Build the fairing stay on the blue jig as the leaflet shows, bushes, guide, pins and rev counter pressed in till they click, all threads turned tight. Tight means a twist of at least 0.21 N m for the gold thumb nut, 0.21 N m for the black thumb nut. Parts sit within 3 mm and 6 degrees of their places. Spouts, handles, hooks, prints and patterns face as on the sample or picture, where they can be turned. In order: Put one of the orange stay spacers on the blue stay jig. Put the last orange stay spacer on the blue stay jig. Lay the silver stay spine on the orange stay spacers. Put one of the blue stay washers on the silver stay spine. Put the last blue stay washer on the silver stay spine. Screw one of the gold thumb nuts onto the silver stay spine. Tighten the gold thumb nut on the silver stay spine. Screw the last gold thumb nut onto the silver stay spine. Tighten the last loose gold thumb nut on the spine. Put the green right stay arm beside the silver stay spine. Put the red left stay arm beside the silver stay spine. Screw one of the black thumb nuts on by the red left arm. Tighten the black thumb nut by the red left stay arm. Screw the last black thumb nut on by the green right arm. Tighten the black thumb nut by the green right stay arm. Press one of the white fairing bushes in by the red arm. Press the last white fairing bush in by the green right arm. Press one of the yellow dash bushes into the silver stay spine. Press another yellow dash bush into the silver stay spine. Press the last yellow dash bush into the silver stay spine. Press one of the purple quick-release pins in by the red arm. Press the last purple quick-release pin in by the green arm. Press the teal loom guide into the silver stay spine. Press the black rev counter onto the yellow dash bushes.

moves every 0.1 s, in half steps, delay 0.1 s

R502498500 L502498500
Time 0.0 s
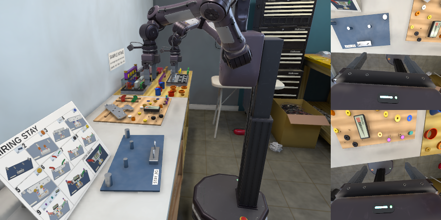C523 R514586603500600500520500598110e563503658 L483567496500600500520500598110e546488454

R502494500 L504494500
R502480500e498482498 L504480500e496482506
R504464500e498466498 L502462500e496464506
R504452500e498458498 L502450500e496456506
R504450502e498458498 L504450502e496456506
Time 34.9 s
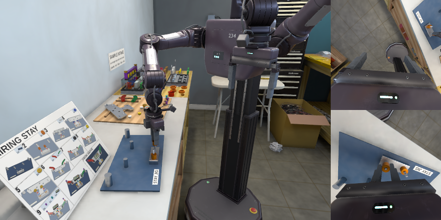C523 R487630461500600500543500410023e481529528 L563552403500600500432500574110e634473430

R496508497
R496510499
R500506500
R500506502
R499506504
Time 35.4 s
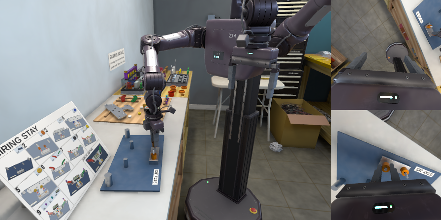C523 R487632461500600501543501410023e482530527 L563552403500600500432500574110e634473430

R501506504
R502508502
R502508502
R501508504
R499508504
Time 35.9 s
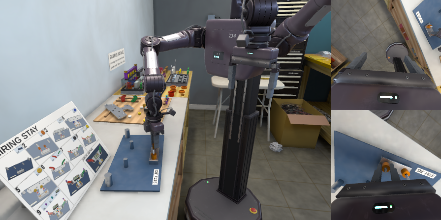C523 R487634461500600500543500410023e482531527 L563552403500600500432500574110e634473430

R499508504
R502506502
hold
hold
hold
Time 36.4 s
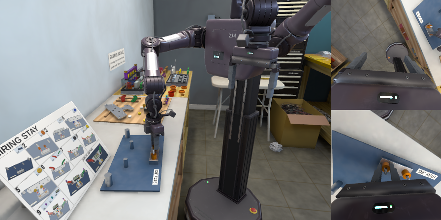C523 R487636461500600500543500410023e482532527 L563552403500600500432500574110e634473430

R500498502
hold
hold
hold
R500498502500500500510
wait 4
R501500504
R501494504
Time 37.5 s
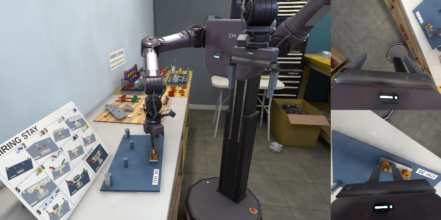C523 R487636461500600501543501410033e482532527 L563552403500600500432500574110e634473430

R501480506498500500500
R499458508498500500523
R495434517
R486428534
R472450566500498500500
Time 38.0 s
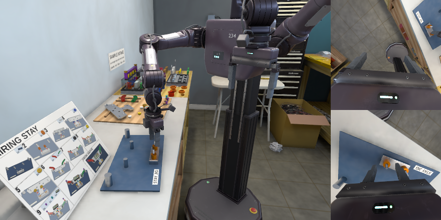C523 R486627462500600500543500410056e480528530 L563552403500600500432500574110e634473430

R459476590
R454494599500496500500
R453500601
R455502602500498498500e484488589
R456502598500496500500
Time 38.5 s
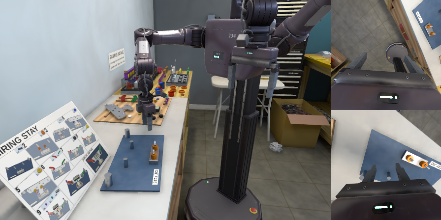C523 R476621485500600499545500411056e471523553 L563552404500600500432500574110e634473430

R456502598
R456502600502498500500
R454502599502498500500
R454502597500496500500
R456502598
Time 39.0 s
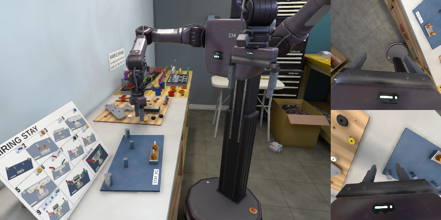C523 R463621512500600500548500412056e471521579 L563552404500600500432500574110e634473430

R456502598500496500500
R456502598
R456500598500498500500
R456500598500498500500
R456502598502496500500
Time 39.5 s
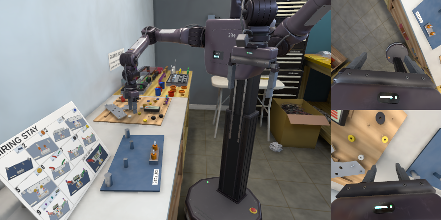C523 R450622539500600499550499414056e478522601 L563552404500600500432500574110e634473430

R456502598
R456502598500498500500
R458504596500496500500
R458506596
R456510596502498502500
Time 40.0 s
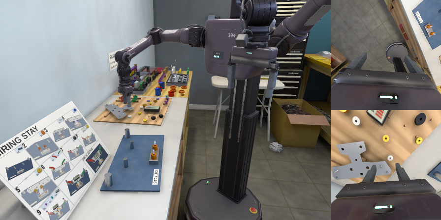C523 R438624566501600499553499415056e486524613 L563552404500600500432500574110e634473430

R460514588500498502500
R467516573500498500500
R476514557502498500500
R485508536
R494504521
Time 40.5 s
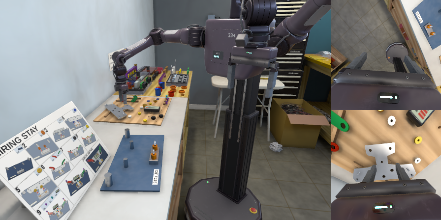C523 R427628588500600500555499416056e488525615 L563552404500600500432500574110e634473430

hold
R502498502
hold
hold
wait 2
R505496497
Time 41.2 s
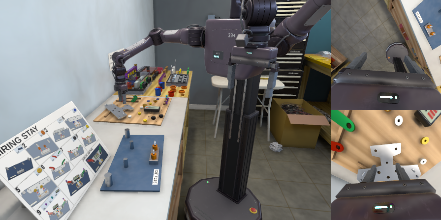C523 R426629591500600500555500416056e487525615 L563552404500600500432500574110e634473430

R507496495
hold
hold
hold
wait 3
R502508498
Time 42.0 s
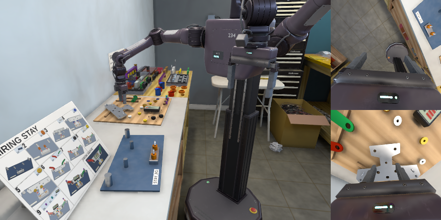C523 R426628590500600500555500416056e488525615 L563552404500600500432500574110e634473430

R502520498
R502534498
R500540500
R500536498
R502526500
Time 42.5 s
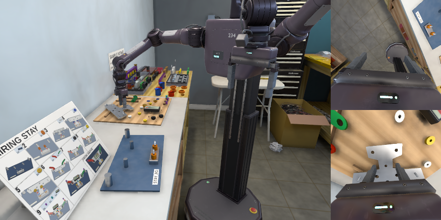C523 R426637590500600500555500416056e485526612 L563552404500600500432500574110e634473430

R504516501
R504510501
R502504498
hold
R502500498500500500460
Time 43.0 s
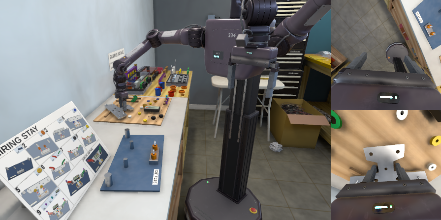C523 R426641590500600500555500416055e484527610 L563552404500600500432500574110e634473430

R502500498500500500460
R502498500500498500460
hold
hold
R504498501500502502460
R504498501500502502490
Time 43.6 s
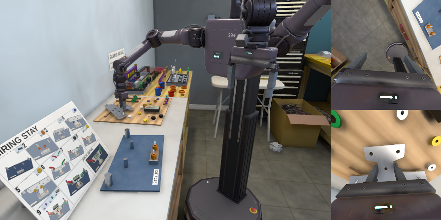C523 R426641590500600500556499417043e484527610 L563552404500600500432500574110e633473430

R504498501500500500490
R502498500500500500490
hold
hold
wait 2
R502482498
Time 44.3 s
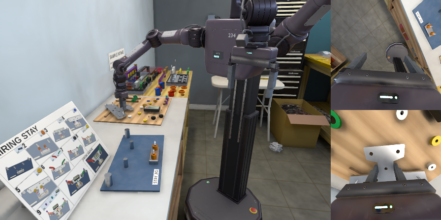C523 R426641590501600500555499416043e484527610 L563552404500600500432500574110e634473430

R505464497
R510444477500502502500
R521434453500506502500
R530450424500508502500
R537474407500510500500
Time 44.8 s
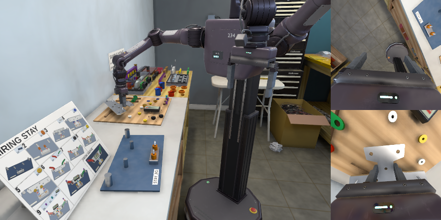C523 R428631585500600500553500415043e487525614 L562552404500600500432500574110e634473430

R539486397500512500500
R539488397500514500500
R538490399498512500500
R540488402498512500500e471496456
R542486402500512502500e467496447
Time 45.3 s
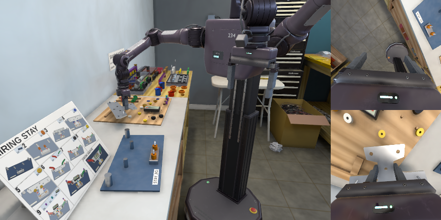C523 R437627558500600500543500410043e482525608 L562552404500600500432500574110e634473430

R540486400500512502500e471496444
R540488400498512500500e469500436
R539488397498512500500e474500432
R540488400500512502500e473502424
R540488402500512502500e476502418
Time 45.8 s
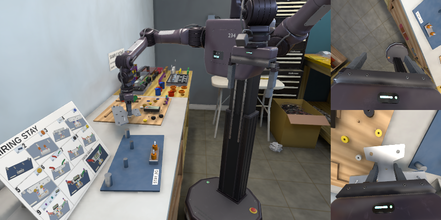C523 R448624530500600500532500405043e474525592 L563552404500600500432500574110e634473430

R540486400498512502500
R540488400498512502500
R538488401498512502500
R540488402500512500500
R540488402500512500500e502502399
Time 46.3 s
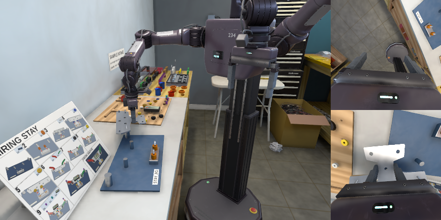C523 R458622502500600499520500402043e470526571 L563552404500600500432500574110e634473430

R538488401500512502500e510484396
R538488401498512502500e516488397
R538492401498512502500e524502399
R539502405500512502500e534512398
R537506407500512502500
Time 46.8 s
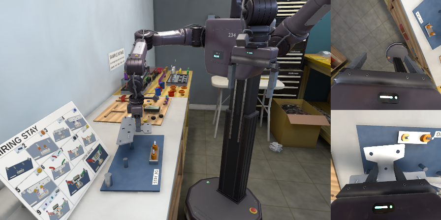C523 R468621475500600500508500400043e474525544 L563552403500600500432500574110e634473430

R531510418498510502500
R525512438498508500500
R518508458498506500500
R510504477
R503500494500502502500
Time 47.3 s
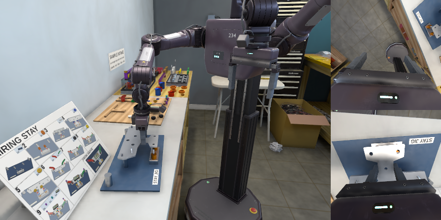C523 R476624454500600500499500400043e484529524 L563552403500600500432500574110e634473430

hold
R499496504
hold
hold
hold
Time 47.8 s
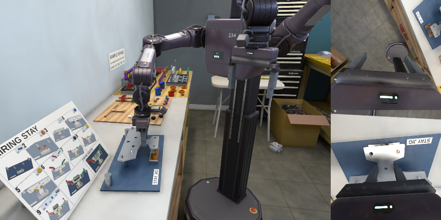C523 R477624452500600500498500400043e485530522 L563552403500600500432500574110e634473430

hold
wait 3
R499496506
R497496508
hold
hold
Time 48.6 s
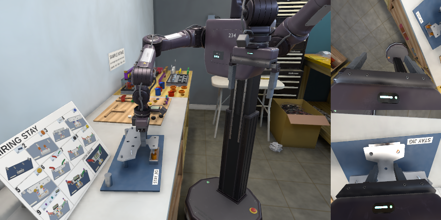C523 R476624453500600500498500400043e485530523 L563552403500600500432500574110e634473430

R501496504
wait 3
R501498504
R501504504
R499506504
R499506504
R501506504
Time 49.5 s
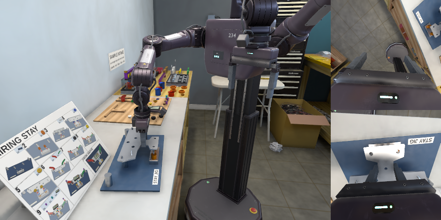C523 R476626453500600500498500400043e485530522 L563552403500600500432500574110e634473430

R501508504
R501508504
R501508504
R501506504
R501506504
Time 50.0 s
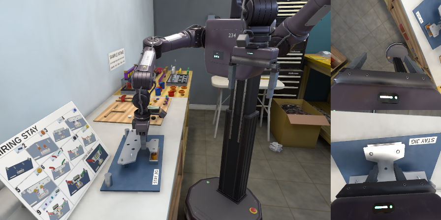C523 R476629453500600500498500400043e485532522 L563552403500600500432500574110e634473430

R501506504
R501506504
R501506504
R501506504
R502506502
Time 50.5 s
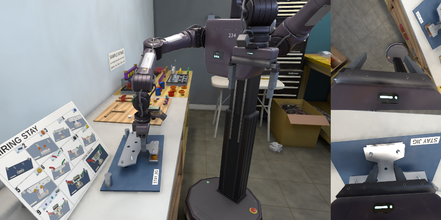C523 R476631453500600500498500400043e486534522 L563552403500600500432500574110e634473430

R500508502
R499506504
hold
hold
R501502506
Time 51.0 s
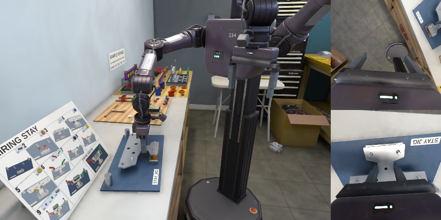C523 R476633453500600499498499400043e487534521 L563552404500600500432500574110e634473430

R501500506502500500510
hold
hold
hold
hold
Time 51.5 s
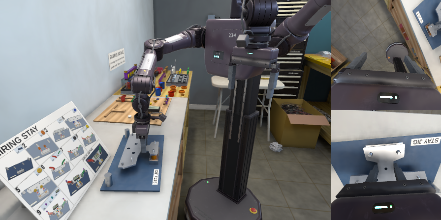C523 R476633453501600500498500400043e487534521 L563552403500600500432500574110e634473430

hold
R499494504
R499480504
R501464508500500500484
R499450528
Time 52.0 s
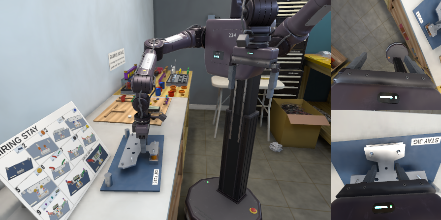C523 R476631453500600500498500400053e486534521 L563552403500600500432500574110e634473430

R498446555e463454550
R497466585e453456569
R495490605
R494500613
R494502611
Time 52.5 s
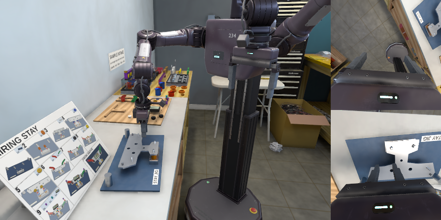C523 R475622470500600500498500400037e475524539 L563552403500600500432500574110e634473430

R494502611
R495502609
R497502609
R495502609
R495502609e507494597
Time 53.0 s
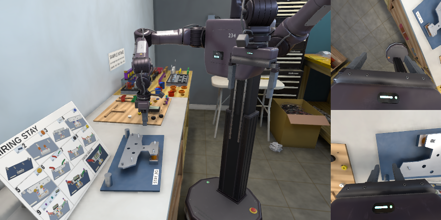C523 R473623500500600500498500400037e470524568 L563552404500600500432500574110e634473430

R495502609e515496598
R495502609e525504600
R497502609
R495500609
R495502609
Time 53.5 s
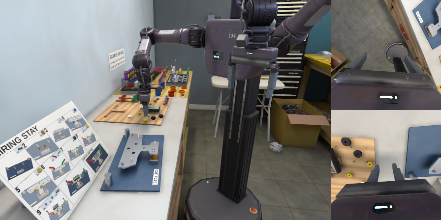C523 R471623530500600500498500400037e476524597 L563552404500600500432500574110e634473430

R497502609
R497502607
R495502607
R495502607
R497502609
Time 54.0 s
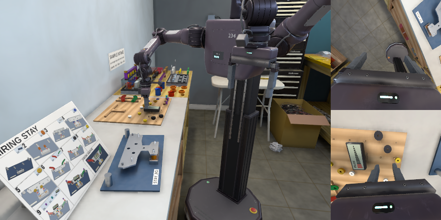C523 R470624559500600500498500400037e494526622 L563552404500600500432500574110e634473430

R497500609e582508553
R495500607e574506542
R495502605e565496532
R497502607e561494525
R495502607e555496520
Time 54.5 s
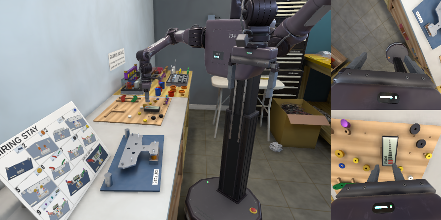C523 R468625589500600500498500400037e516526636 L563552404500600500432500574110e633473430

R495504607e546498514
R495504607
R497508605
R496514601
R499516587e506500501
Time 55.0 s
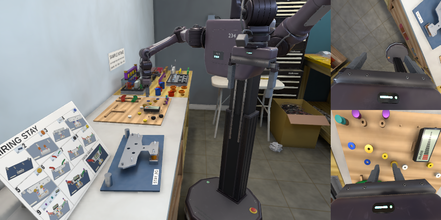C523 R466627619500600500498500400037e529524640 L563552404500600500432500574110e633473430

R498514571
R499510549
R501506529
R502502513
hold
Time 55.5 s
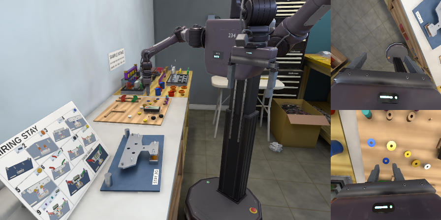C523 R465630636500600500498500400037e529524640 L563552404500600500432500574110e633473430

hold
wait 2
R502498498
R505498495
hold
hold
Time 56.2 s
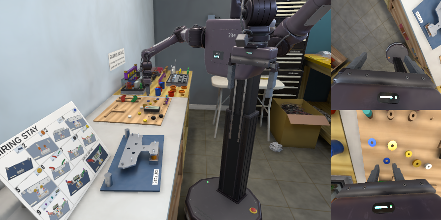C523 R465631636500600500498500400037e529524640 L563552404500600500432500574110e633473430

hold
hold
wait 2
R502510498
R500524498
R498536500
